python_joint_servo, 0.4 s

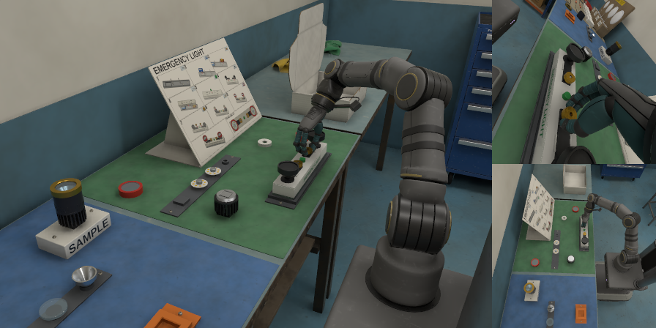R joints 80 32 38 80 16 86 -110, 368 -269 843, 0 0 -100, 46 89 0, 19, tips 13 24 104, 20 54 105, 6 55 105. Torso joints 352. Base. Camera 59 757 1357, 38 -80 -47, -90 -44 1
arm.servo_j([1.404, 0.560, 0.670, 1.391, 0.272, 1.504, -1.923])
arm.gripper.move(0.019)
arm.move_thumb(0.013, 0.024, 0.104)
arm.move_index(0.020, 0.054, 0.105)
arm.move_middle(0.006, 0.055, 0.105)
torso.move(0.352)
base.move(0.000, 0.000, 0.000)

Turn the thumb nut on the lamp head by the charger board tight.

arm.servo_j([1.505, 0.055, 0.585, 1.964, 0.644, 0.797, -1.256])
arm.gripper.move(0.004)
arm.move_thumb(0.014, 0.035, 0.101)
arm.move_index(0.020, 0.052, 0.104)
arm.move_middle(0.005, 0.052, 0.103)
